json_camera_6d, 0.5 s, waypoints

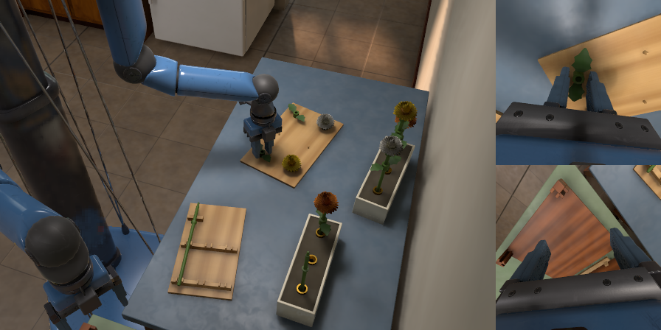R -274 268 885, 6 70 71, 80 -46 39, 94. L 40 -42 1400, 0 67 75, 90 -33 29, 29. Base. Camera 1048, 0 -66 -75
{"right": {"position": [-0.274, 0.268, 0.885], "rotation": [-0.604, -0.546, 0.581, 0.795, -0.464, 0.390], "gripper": 0.094}, "left": {"position": [0.040, -0.042, 1.400], "rotation": [-0.442, -0.668, 0.599, 0.897, -0.331, 0.294], "gripper": 0.029}, "base": [0.000, 0.000, 0.000]}

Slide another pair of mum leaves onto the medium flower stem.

{"right": {"position": [-0.274, 0.268, 0.884], "rotation": [-0.604, -0.546, 0.581, 0.795, -0.464, 0.390], "gripper": 0.094}, "left": {"position": [0.041, -0.038, 1.404], "rotation": [-0.439, -0.671, 0.597, 0.898, -0.331, 0.288], "gripper": 0.026}, "base": [0.000, 0.000, 0.000]}
